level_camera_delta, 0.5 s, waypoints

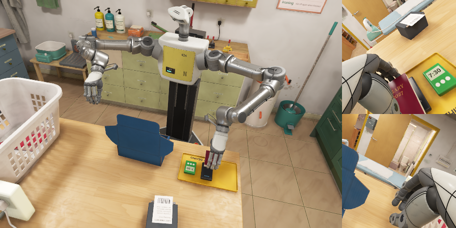R -332 669 911, 9 91 -41, -24 -38 -90, 14, tips 16 36 134, 25 65 135, 6 66 136, -11 66 131. L 255 842 716, -5 100 0, 22 1 98, 96, tips 9 8 133, 25 -103 136, 6 -104 136, -11 -104 131. Base. Camera 927, 4 63 78, 100 -7 0

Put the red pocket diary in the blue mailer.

R500500500500500500501t500500500i500501500m500500500r500500500 L390467554500504500485t499481504i499510501m500506500r500502500 B500500500
